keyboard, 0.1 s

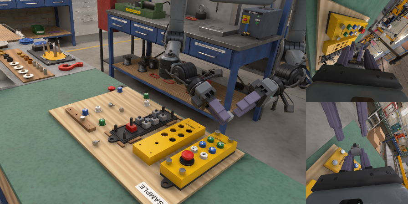R 245 423 709, 58 43 -69, -13 -79 -60, 23. L 297 399 731, -81 44 -39, -13 -79 -60, 44. Base. Camera 565, 2 47 88, 100 -5 0

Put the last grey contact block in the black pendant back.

R> x23 L> a7 f2 s3
